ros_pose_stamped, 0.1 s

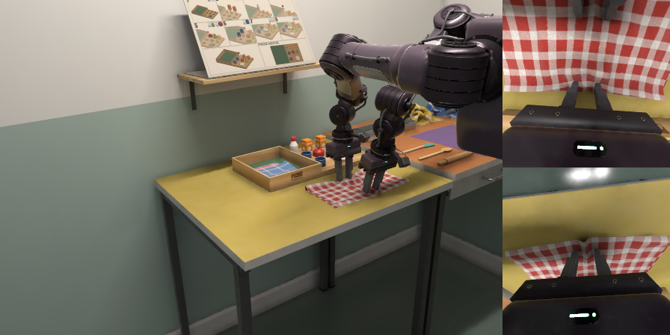R 432 33 16, 26 0 -97, 1 100 0, 30. L 552 32 14, -6 0 -100, 1 100 0, 30. Base. Camera -388 918 539, 81 -46 -35, -51 -86 -6
right_pose: {position: {x: 0.4321, y: 0.0332, z: 0.0158}, orientation: {x: 0.005, y: 0.991, z: 0.001, w: 0.130}}
right_gripper: {position: 0.0303}
left_pose: {position: {x: 0.5519, y: 0.0319, z: 0.0138}, orientation: {x: -0.004, y: -0.999, z: 0.001, w: 0.032}}
left_gripper: {position: 0.0303}
base: {forward: 0.0000, left: 0.0000, turn_left: 0.000}

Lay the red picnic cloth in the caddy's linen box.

right_pose: {position: {x: 0.4321, y: 0.0334, z: 0.0142}, orientation: {x: 0.005, y: 0.992, z: 0.001, w: 0.129}}
right_gripper: {position: 0.0273}
left_pose: {position: {x: 0.5523, y: 0.0319, z: 0.0120}, orientation: {x: -0.004, y: -0.999, z: 0.001, w: 0.037}}
left_gripper: {position: 0.0273}
base: {forward: 0.0000, left: -0.0001, turn_left: 0.000}
